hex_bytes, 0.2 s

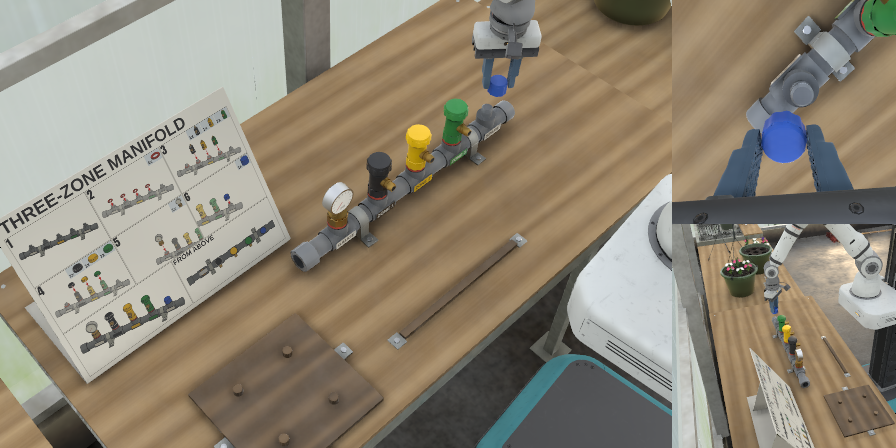R 298 1097 1191, 1 100 -1, -100 1 -4, 35. Base. Camera 1228, 0 79 61, 100 0 0

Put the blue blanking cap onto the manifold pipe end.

8D58C18737FC7FB55EC7D800800800
